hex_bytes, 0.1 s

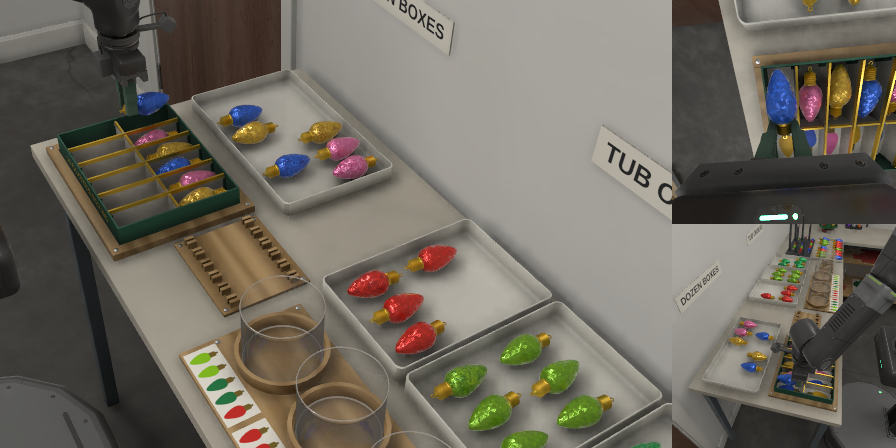R -338 878 1319, 0 100 0, 53 0 -85, 19. Base. Camera 1722, 3 66 75, 100 -4 0

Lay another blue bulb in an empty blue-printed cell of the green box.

80080084E7FF7FF80ED77800800800
